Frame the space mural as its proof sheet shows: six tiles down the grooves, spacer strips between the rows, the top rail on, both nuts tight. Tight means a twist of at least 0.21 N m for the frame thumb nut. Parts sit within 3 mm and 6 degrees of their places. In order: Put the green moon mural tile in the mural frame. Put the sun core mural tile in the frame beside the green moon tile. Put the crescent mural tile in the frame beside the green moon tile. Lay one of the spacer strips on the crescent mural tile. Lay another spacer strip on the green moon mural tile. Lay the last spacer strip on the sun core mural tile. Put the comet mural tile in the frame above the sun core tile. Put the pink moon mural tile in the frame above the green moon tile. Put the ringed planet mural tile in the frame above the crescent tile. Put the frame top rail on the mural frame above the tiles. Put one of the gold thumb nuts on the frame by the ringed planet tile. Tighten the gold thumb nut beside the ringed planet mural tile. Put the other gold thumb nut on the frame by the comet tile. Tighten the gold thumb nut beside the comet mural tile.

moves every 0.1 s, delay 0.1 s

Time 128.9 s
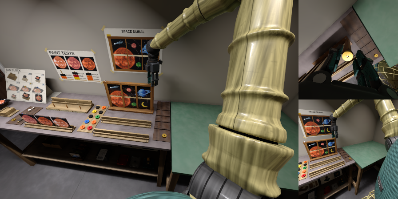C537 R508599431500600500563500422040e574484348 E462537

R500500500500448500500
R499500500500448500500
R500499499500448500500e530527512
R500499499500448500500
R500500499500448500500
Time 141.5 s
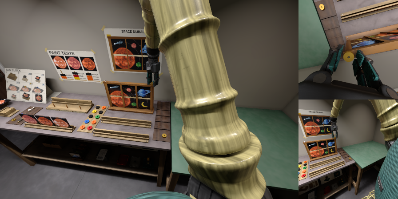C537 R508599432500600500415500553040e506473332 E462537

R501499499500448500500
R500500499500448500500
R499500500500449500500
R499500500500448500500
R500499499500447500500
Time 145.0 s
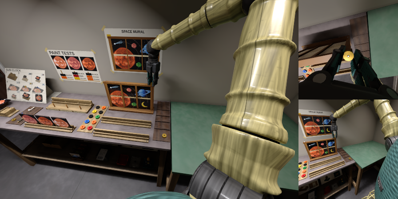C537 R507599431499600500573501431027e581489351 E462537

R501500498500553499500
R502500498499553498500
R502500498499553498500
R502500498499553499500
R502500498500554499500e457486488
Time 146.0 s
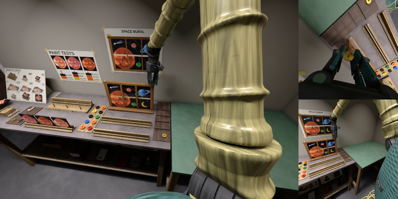C537 R508599432499600500404499472026e532470337 E462537

R501500498499553499500
R501500498499553499500
R501500498499553498500
R500500498499553498500
R500500498499553499500
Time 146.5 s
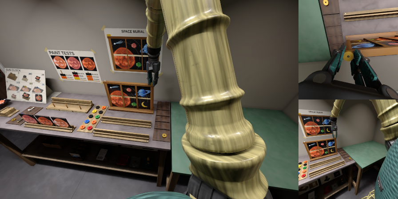C537 R508599432499600500418499558026e512472333 E462537

R500500498499553499500
R500500498499554499500
R500500498499549498500
R500500499499531498500
R500500499500511499500
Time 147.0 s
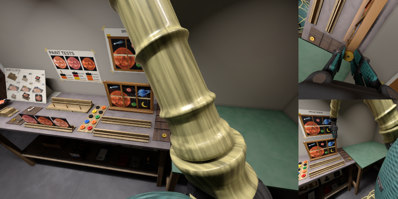C537 R508599432500600500500500600027e487480330 E462537

R501500499500503500500
hold
R500500499500503500500
R500500499500510500500
R500500499500515500500
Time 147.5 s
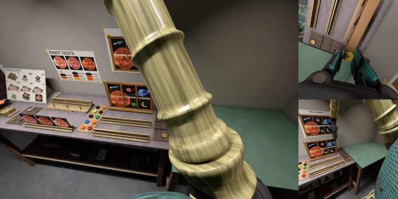C537 R508599432500600500504500600026e486480330 E462537

R500500499500512500500
hold
hold
R500500499500502500514
hold
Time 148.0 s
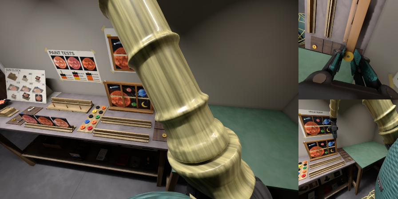C537 R508599432500600500517500599032e483482330 E462537

hold
hold
R500497499
R501485498
R502475494500498500500
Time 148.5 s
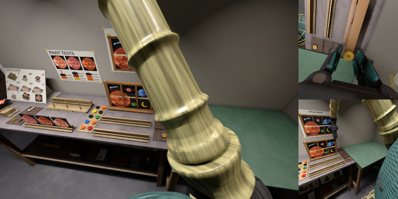C537 R508597431500600500518500598041e483481328 E462537

R505479481500492500500
R509489468500485500500
R512497461500482500500
R512499458499481500500
R512499458499481499500
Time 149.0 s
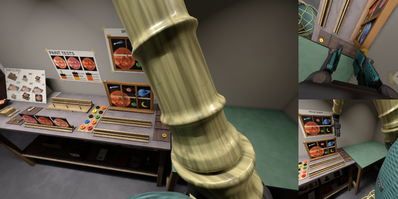C537 R513591415500600500491500600041e490470315 E462537

R512499459500482499503
R512500458500482500500
R512499458499481500500
R512499458499481500500
R512500458499482500500e520485471
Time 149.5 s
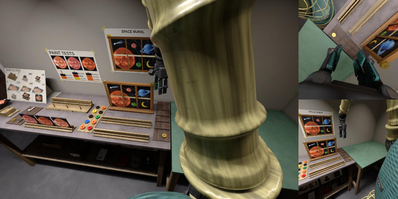C537 R519591394500600501460499592044e500461302 E462537

R512500458499482500500
R512501460500481500500
R511505464500481500500
R509511469499482499500
R506520477499482499500e517497500
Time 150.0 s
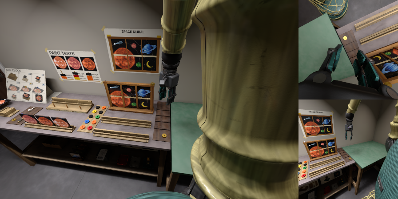C537 R526594372500600501428499569044e515452285 E462537

R504527485499482500500e508501513
R503534493499481500500e507504528
R501540498500481500500e514506539
R500543499500482500500e518508545
R500543500500482500500e517511547
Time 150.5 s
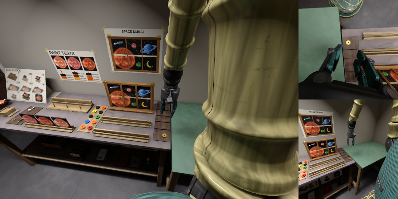C537 R527613367500600500408500540044e523455301 E462537

R499543500501482500500e516515549
R499543500501482500500
R500542500500481500500
R500542500500481500500
R500542500501482500500
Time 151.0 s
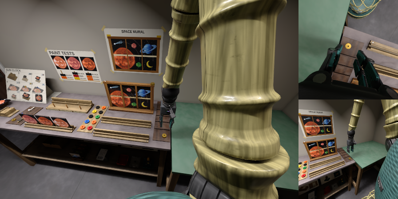C537 R527637367501600500400501505044e529465329 E462537

R500541500501482500500
R500537500500484500500
R500532500500487500500
R500519499501492500500
hold
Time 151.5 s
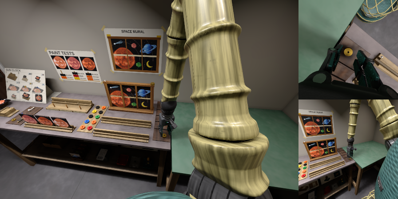C537 R527656367501600500402501479044e529479348 E462537

hold
hold
R499509501
R499517502
R499518502
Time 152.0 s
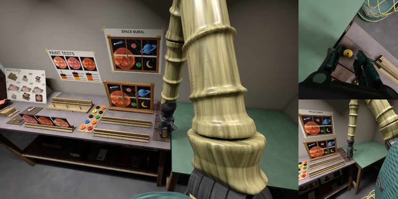C537 R527659368501600501402501478044e529482352 E462537

R500513500
R500507499
hold
hold
R500499500500500500460
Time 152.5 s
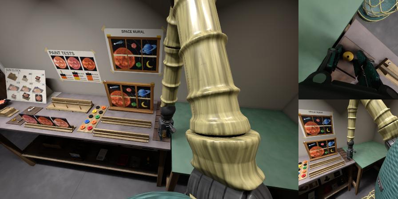C537 R527663368501600501402501479044e528485355 E462537

R500499500500500500460
R500500500500500500460
hold
R500497500
R500484500
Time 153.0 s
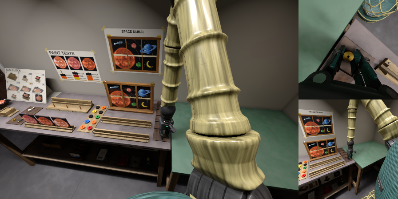C537 R527663368501600501402501479027e528485355 E462537

R499469500500498500500
R499459499500491499500
R497457500500484499500
R490463505500482500500
R483471510499482500500
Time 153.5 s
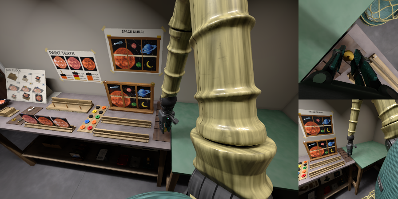C537 R525643369501600501408501460027e532469336 E462537

R476478514499482499500
R470482517500482500500
R466483519500482500500
R465484520500481500500
R464484521500481501500
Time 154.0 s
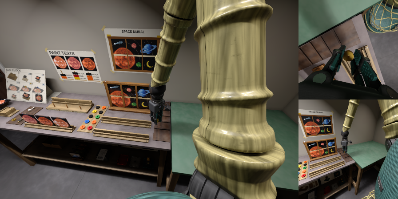C537 R511633377502600501425502433027e530466330 E462537

R464484521500482501500
R464484521500481500500
R464485520500481500500
R464485520500482501500
R465484520500482501500
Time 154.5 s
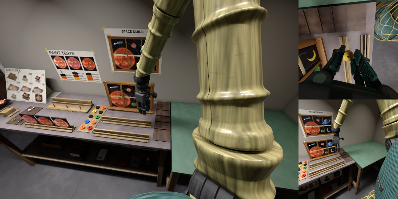C537 R491625389502600500454501411027e530467332 E462537

R465484521500482501500
R464484521501481500500
R464485520501481500500
R465485520500482500500
R465484521500482501500
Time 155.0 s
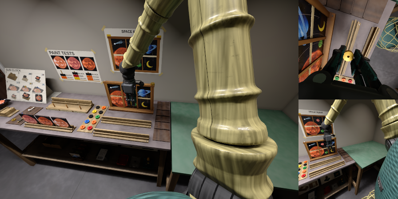C537 R469615401501600501492501400027e529473340 E462537

R465484521500482501500
R464485520500482500500
R464485520500482500500
R464484520500481501500
R465484520500481501500
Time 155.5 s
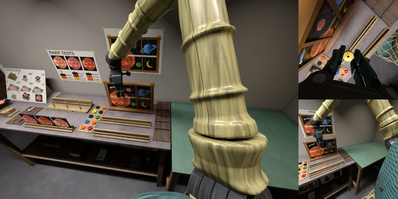C537 R449607413501600500527500404027e526480349 E462537

R465484520501482500500
R464485520501482500500
R464485520500481500500
R465484521500481501500
R467485522500482501500
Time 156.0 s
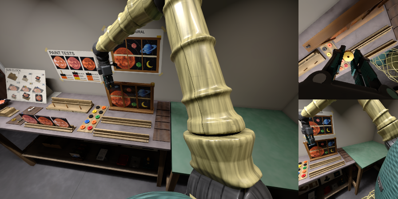C537 R430598424501600500559500420027e517490357 E462537

R469487523501482500500
R475490526501482500500
R483492529500482500500
R492496531500483501500
R499499530501486501500
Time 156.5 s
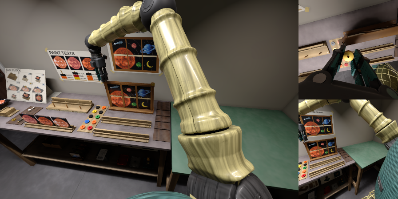C537 R418593439501600500583500444027e508503366 E462537

R501499518501492500500
hold
R499498498
hold
R500500500
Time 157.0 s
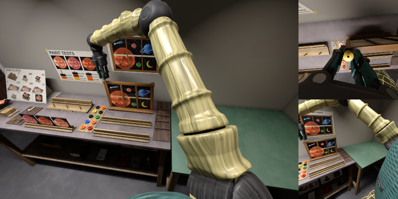C537 R418593444501600501587500450027e508506368 E462537

R499503501
R498505500499500501500
R498505499
R498505500
hold
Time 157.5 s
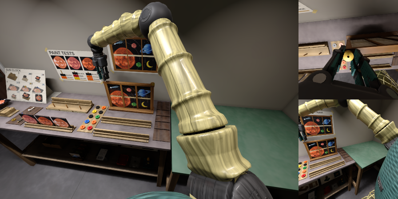C537 R418595444500600500587500450027e507507368 E462537

hold
hold
hold
R501501500
R501503500
R501505500
